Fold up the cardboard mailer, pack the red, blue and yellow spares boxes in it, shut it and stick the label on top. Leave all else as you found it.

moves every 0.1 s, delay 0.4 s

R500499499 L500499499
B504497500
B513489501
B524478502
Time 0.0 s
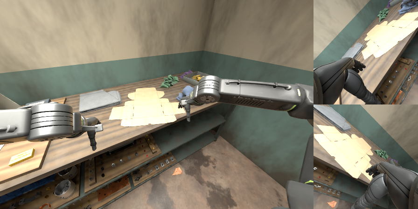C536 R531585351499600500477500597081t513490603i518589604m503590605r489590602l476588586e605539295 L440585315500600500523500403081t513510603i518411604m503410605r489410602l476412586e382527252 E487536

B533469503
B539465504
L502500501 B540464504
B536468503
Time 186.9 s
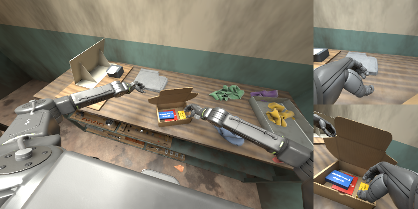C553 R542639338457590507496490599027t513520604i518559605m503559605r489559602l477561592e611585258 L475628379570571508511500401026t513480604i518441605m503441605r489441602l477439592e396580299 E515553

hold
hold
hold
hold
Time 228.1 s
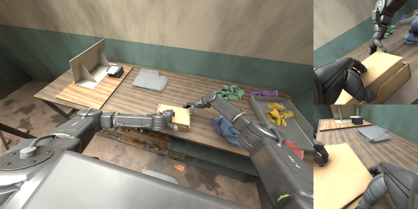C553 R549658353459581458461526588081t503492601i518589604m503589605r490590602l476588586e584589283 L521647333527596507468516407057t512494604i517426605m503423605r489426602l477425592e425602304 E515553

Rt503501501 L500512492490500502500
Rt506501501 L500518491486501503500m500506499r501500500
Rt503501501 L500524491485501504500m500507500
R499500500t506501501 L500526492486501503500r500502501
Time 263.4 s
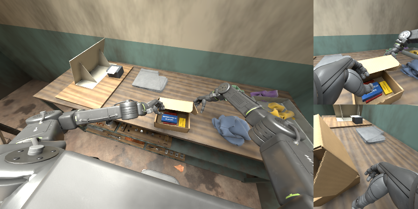C553 R567645354469584455458530586057t513501606i518576606m503566605r490567602l477570592e591580283 L503620331568573493483507402016t513473603i517446604m503443604r489441602l477438592e396590292 E515553

R512487477510521506500t500511500i500495500 L483505506499492493500
R509489479510521506500t500505500i500494500 L485504505499492494500
R506490480510521506500t500505500 L487504505499493495500
R504491480510521506500t500509498i500494499m500497499 L488504504498492495500
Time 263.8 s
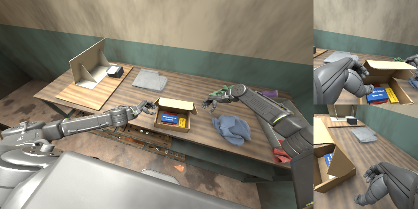C553 R577637347466587465469525592043t513509605i518568606m503560606r490561602l477565592e608576269 L492622334579561504499507400025t513480604i517442605m503441605r489441602l477438592e388589281 E515553

R500491481510520506500t501519495i500490497m500495498 L489504504498492495500
R497492482511520505500t500501500i500500499m500501500 L490504504498491495500
R493492483512520505500i500503501m500502501 L491504505499490495500
R489492482512520505500t499491502 L491503506499490495500e504511490
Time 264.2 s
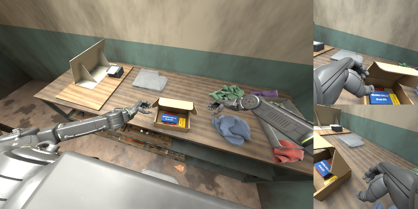C553 R581633340453588489495510599029t513518605i518560606m503559605r490559602l477561592e620573250 L486624337583554511510505401026t513480604i517442605m503441605r489441602l477438592e386591275 E515553

R486492481513519505500 L492503507499489495500e505512491
R485492482513519504500 L493503508499489496500
R487494486514519505500 L495504509500489496500
R489495490514520506500 L496504510500488497500
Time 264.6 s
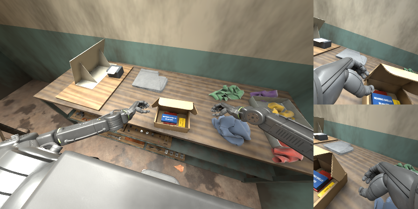C553 R581631336449586509516499599021t513524604i518557605m503558605r490559602l477561592e623571241 L484625339585550518519502402026t513480604i517442605m503441605r489441602l477438592e386593272 E515553

R490497496513520508500 L498504510501488497500
R490499500512520509500e485535489 L500503511501487498500
R488500505511520511500 L501503511501487499500
R485501508510519512500 L503503512501487499500
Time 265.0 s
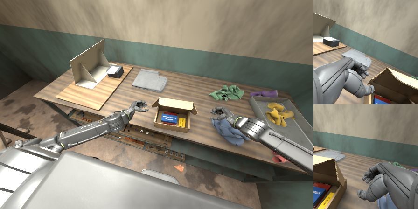C553 R575628330450579535540485591026t513520604i518559606m503559605r490559602l477561592e622579229 L481626343584545529533500406026t513480604i517442605m503441605r489441602l477438592e389599268 E515553

R481501510510519514500 L504503512501488499500
R480501511509517514500 L505502511501488500500
R486501507506512510500 L504501507
L502500503500495500500
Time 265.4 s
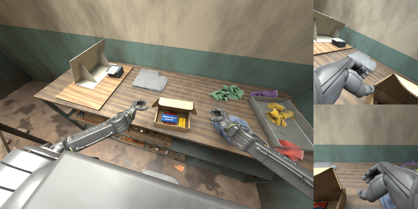C553 R571627331452567556561479577026t513520604i518559606m503559605r490559602l477561592e616591226 L481627348580543542547499412026t513480604i517441605m503441605r489441602l477438592e396606266 E515553

hold
hold
hold
hold
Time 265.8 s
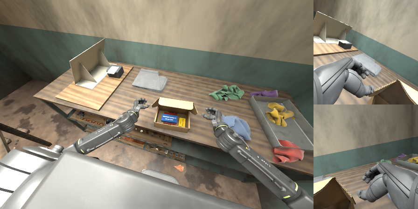C553 R566627335454555570576483563026t513520604i518559606m503559605r490559602l477561592e608603226 L482628351574543552557500418026t513480604i517441605m503441605r489441602l477438592e402612266 E515553

R499500500
R498500500
hold
hold
hold
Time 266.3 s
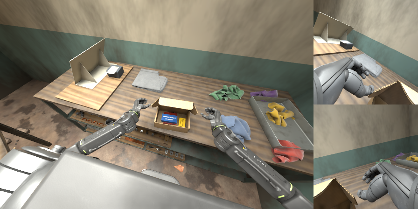C553 R566627335455555570576483562026t513520604i518559606m503559605r490559602l477561592e608603226 L482628352574542552558500418026t513480604i517441605m503441605r489441602l477438592e402612266 E515553

R498501489501505503500 L497502490500497500500e500501493
R496504481502510507500 L496504482500494500500e503505484
R495507479502515510500 L498507480501491500500e510511480
R494511485503517511500 L501510485501489500500
R493515491503518511500 L504514490500488500500
